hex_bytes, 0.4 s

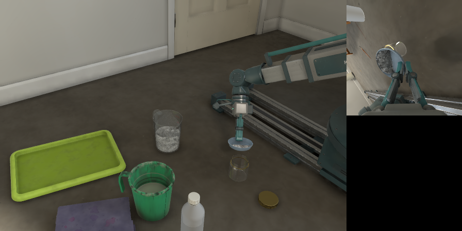R 262 758 975, -3 81 -59, 7 59 81, 4. Base. Camera 869, 0 56 83, 100 -1 0

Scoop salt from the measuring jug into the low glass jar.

7FD80580780F8097F6FFF800800800
